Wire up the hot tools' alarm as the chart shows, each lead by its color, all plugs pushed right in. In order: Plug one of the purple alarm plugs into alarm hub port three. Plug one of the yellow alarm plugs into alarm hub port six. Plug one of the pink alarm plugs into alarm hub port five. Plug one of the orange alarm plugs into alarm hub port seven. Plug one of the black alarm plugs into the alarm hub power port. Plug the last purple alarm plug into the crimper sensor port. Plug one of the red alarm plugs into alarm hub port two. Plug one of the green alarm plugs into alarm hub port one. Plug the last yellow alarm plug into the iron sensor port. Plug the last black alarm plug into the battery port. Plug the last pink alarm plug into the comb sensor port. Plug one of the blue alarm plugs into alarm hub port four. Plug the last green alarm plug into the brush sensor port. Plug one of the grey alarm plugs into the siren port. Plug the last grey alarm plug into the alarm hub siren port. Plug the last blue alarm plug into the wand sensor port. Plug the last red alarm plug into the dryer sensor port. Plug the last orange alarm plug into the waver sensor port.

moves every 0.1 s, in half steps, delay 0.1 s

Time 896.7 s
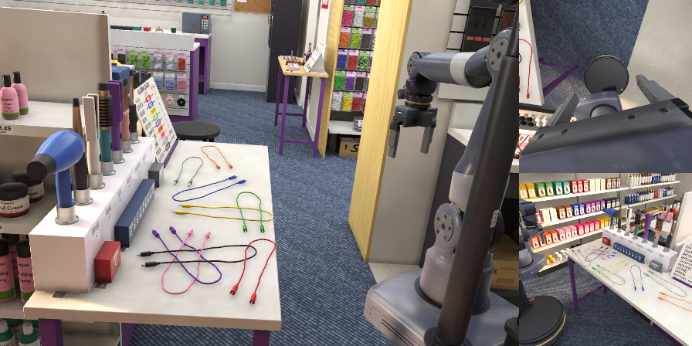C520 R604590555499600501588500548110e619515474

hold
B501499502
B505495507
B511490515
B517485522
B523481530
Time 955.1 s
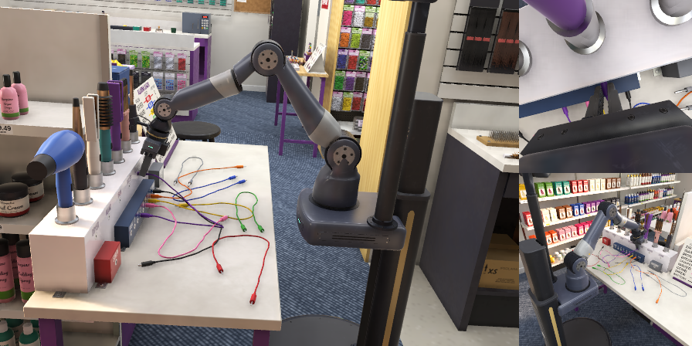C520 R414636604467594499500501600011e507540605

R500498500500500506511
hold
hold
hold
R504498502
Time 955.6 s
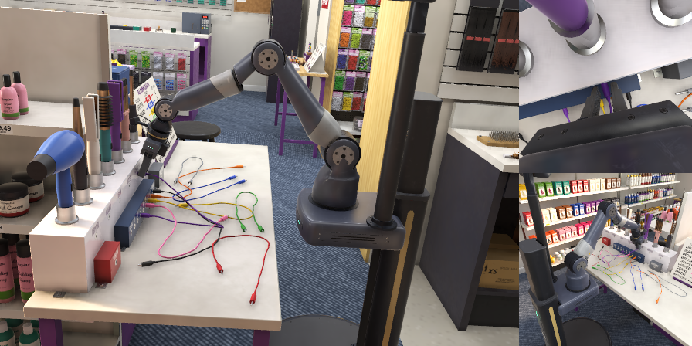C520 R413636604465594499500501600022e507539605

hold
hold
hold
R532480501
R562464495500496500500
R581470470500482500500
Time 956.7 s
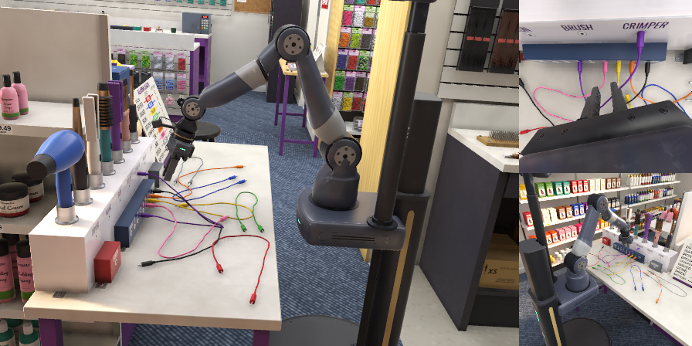C520 R438633584468594486459500591022e524527600

R564522399498438500500
R564522399498438498500
R566524399500438498500
R564524403500440500500
R564524403498440500500
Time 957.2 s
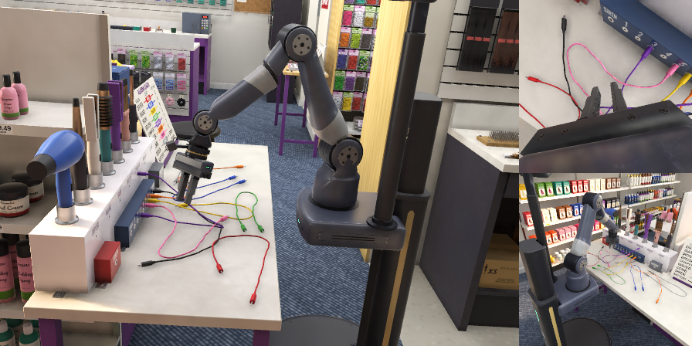C520 R456640556481594471416499554022e526527591

R564522405498440500500
R560520411498444500500
R556518417500446498500
R552518421500450498500
R551516425498452500500
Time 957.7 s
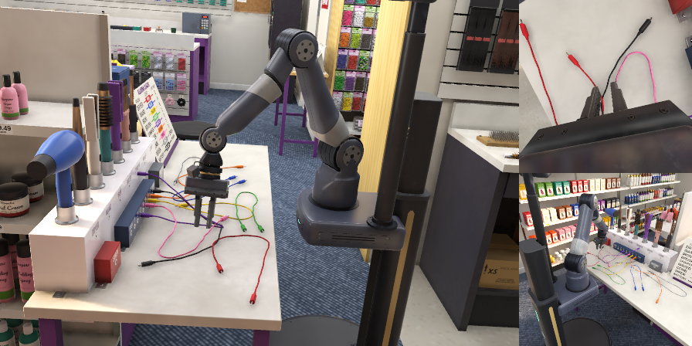C520 R472646531498594466400499504022e525531580

R549514431498454500500
R545512437498458500500
R529508461498476500500
R510502488500492500500
hold
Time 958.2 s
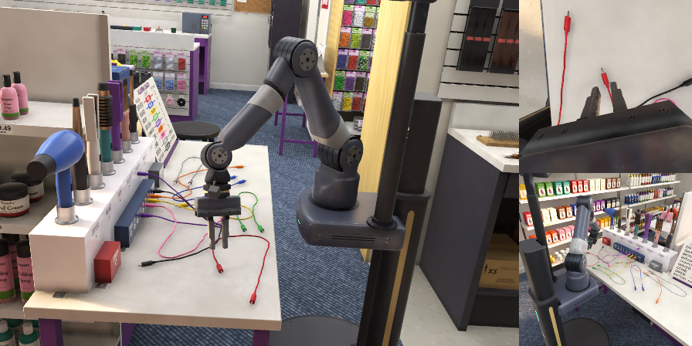C520 R482649516509594466404499471022e524534572

hold
hold
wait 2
R500498504
hold
hold
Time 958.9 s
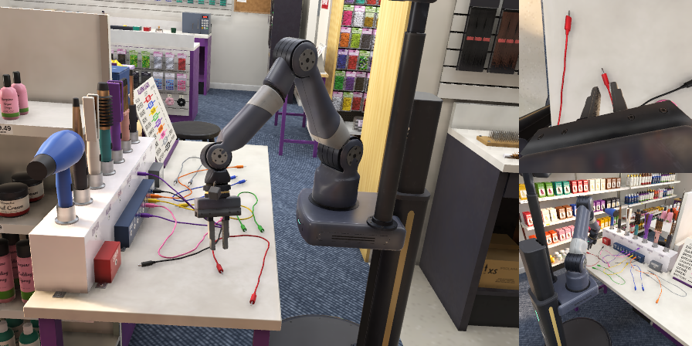C520 R482649516509594467404499471022e524534572

R500498502
hold
R502512496500498500500
R506538486500496500500
R508552482500496500500
R506550488
R504536496500498500500
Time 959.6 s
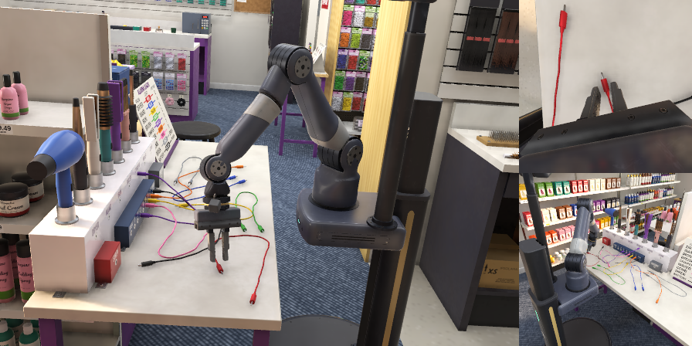C520 R483659513510594467405499469022e520540567

R502520500
R502508502
hold
hold
R502502502500500500478
hold
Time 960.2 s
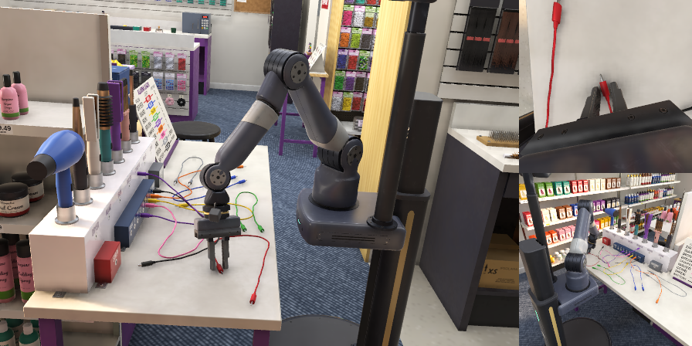C520 R483662513511594467405499468021e519541566

R500502502
hold
hold
hold
R496458506500506500500
R488420516498516500500
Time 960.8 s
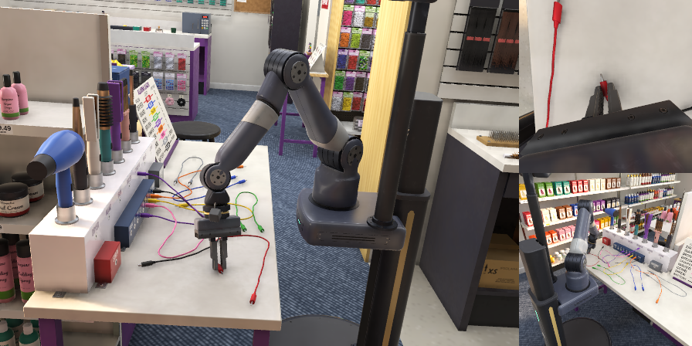C520 R483661513511594467405500469011e520540567

R469424539498542500500
R449458557498568498500
R437480565498580500500
R435492569500582500500
R435496571500584500500
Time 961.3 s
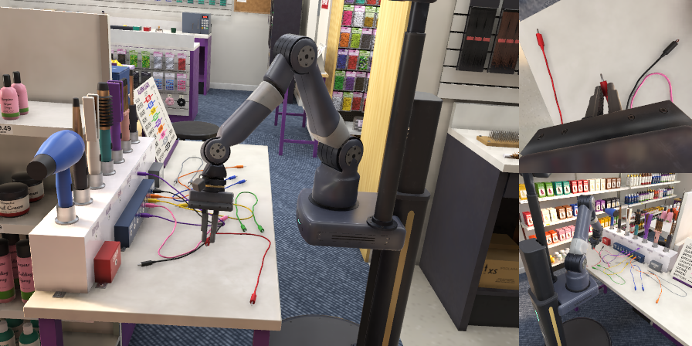C520 R471648525492593464402500522011e524531579

R437498571498582502500
R437498573498584504500
R439498575500584502500
R437496575500584502500
R437498575500582504500
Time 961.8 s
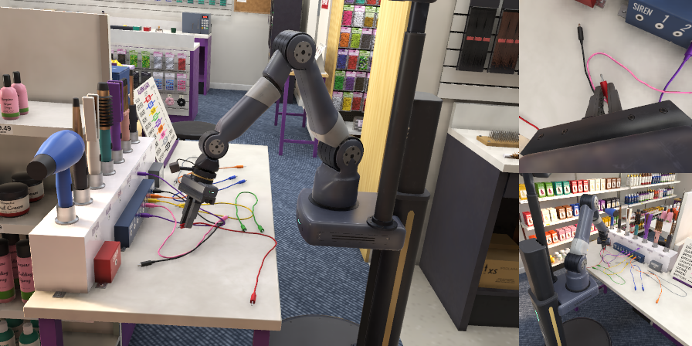C520 R453647545469593479447501585011e523531584

R435508569500576504500
R433518559500566504500
R439532539500540502500
R448540515500514500500
R456530503
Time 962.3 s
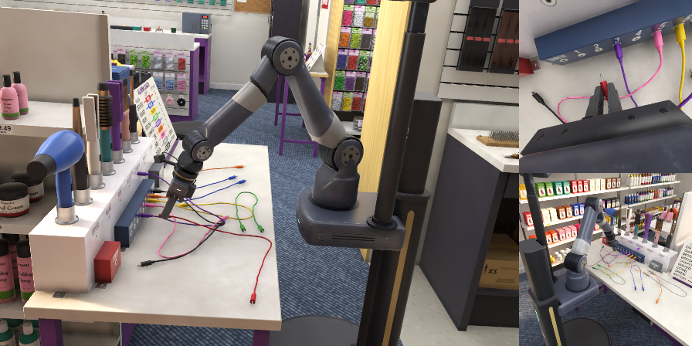C520 R436652560461592498499502600011e512539583

R466514501
R474502501500500502500
R480498500
R482498502
R486498502
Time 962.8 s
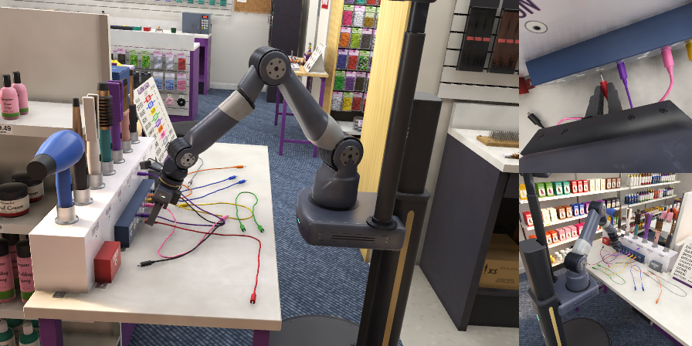C520 R427656560461592498500502600011e507543583

R492498502
hold
hold
R492498500
R484498500
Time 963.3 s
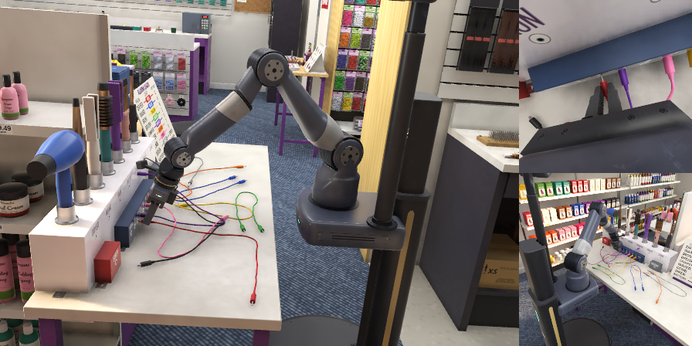C520 R426656560461592498500502600011e507544583

R476498500500500502500
R474498501
hold
R480498500
R494498502
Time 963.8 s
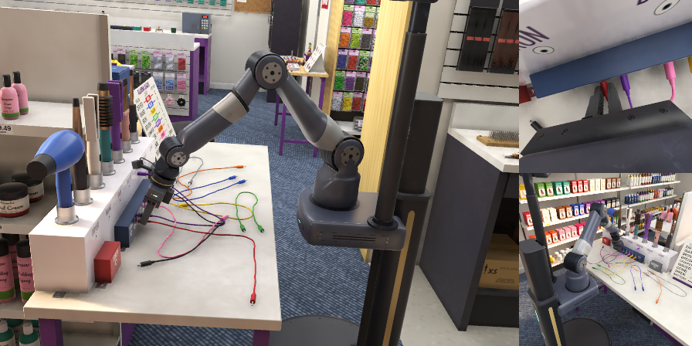C520 R424655560462592499500501600011e505545583

R500498502500500504511
hold
hold
hold
hold
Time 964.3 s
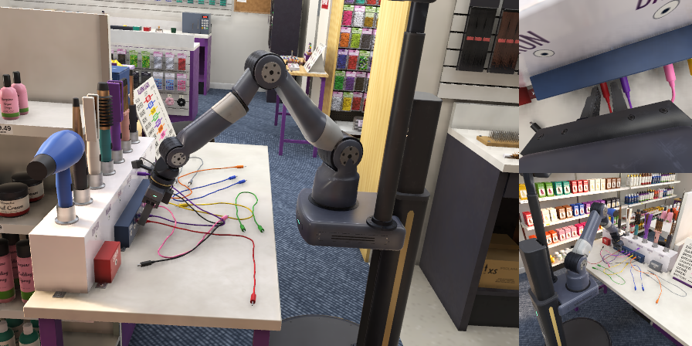C520 R423655560460592499500501600022e505545583

hold
hold
R502498500
R504498500
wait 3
R526472501
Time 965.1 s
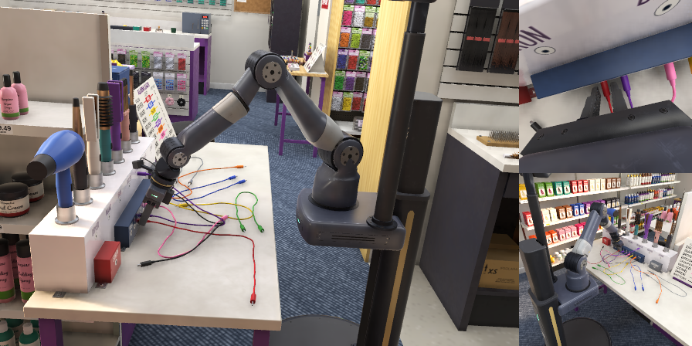C520 R424655560460592499500501600022e506545582

R554446503500498500500
R578436504500484500500
R590446508500466498500
R588462514500448498500
R580480516500438496500
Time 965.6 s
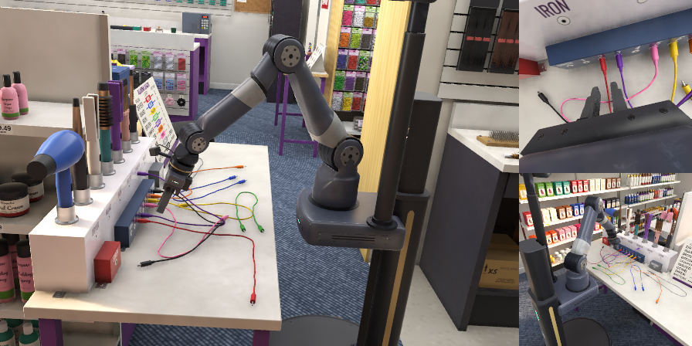C520 R441643560461592492482501598022e523530589

R576492518502432496500
R576500518502430498500
R578510518500430498500
R582518518500426498500
R584522520502424498500
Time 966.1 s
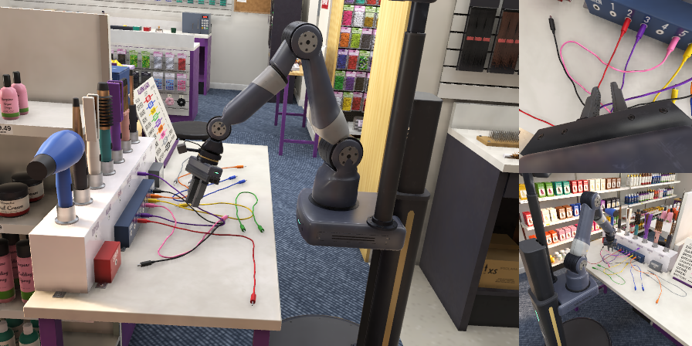C520 R462643565475593472427500568022e530524596

R584520522502424500500
R584520522502424500500
R584516522502424500500
R584514524502424500500
R585510526502424500500
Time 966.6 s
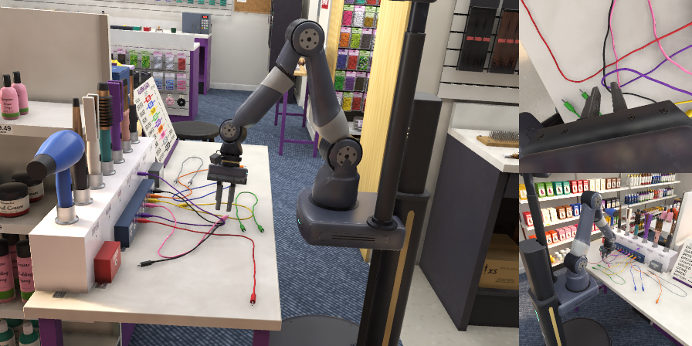C520 R485648571498593464400499504022e532523600

R564506521502444500500
R528502509500476500500
hold
hold
hold
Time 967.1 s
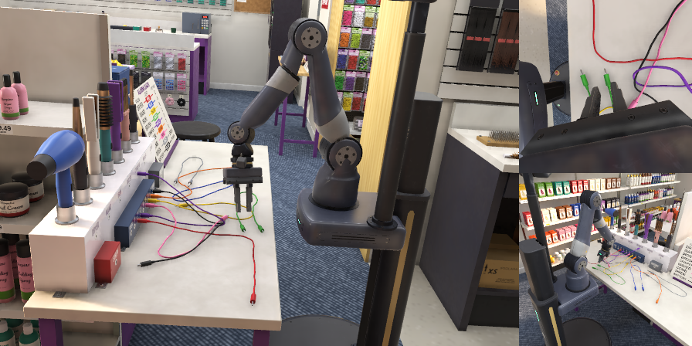C520 R495650574509594466404499472022e534522601

hold
R500500500
R498502500
hold
hold
hold
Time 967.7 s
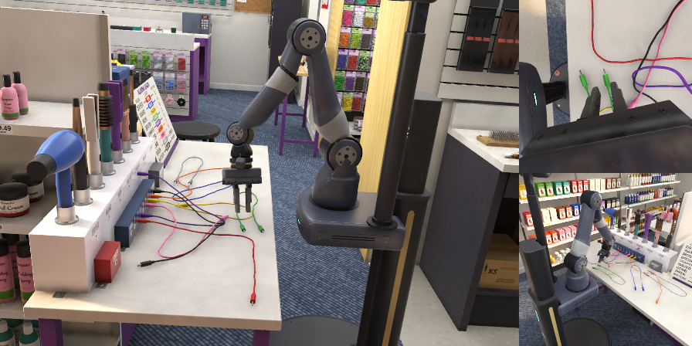C520 R495650574509594466404499472022e533523601

R496516514500502500500
R492534524502506500500
R496538510
R504534488500502500500
R508532476
R507530474
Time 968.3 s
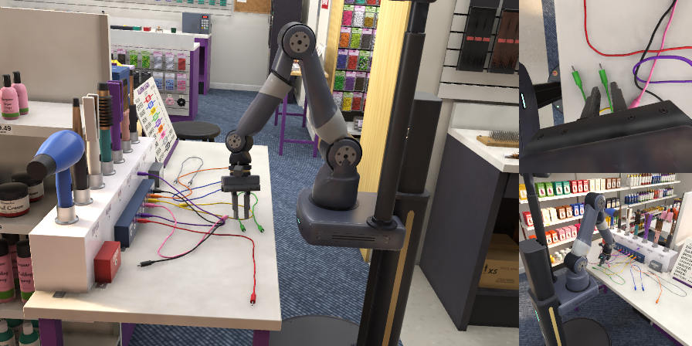C520 R494659575508594467403499475022e524527599

R506520482
R504510492
hold
R502504498
R502504498500500500478
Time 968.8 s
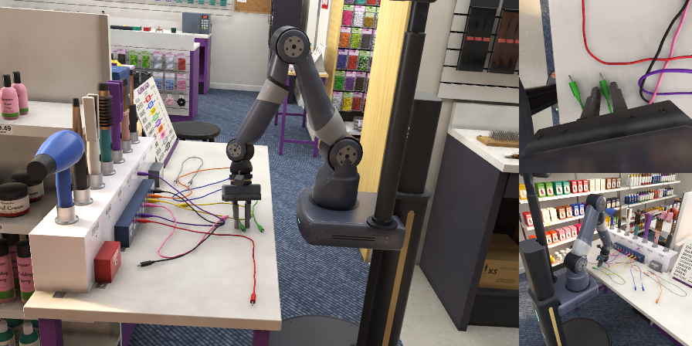C520 R495662572508594467403499475022e522529597

hold
hold
hold
hold
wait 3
R494486524
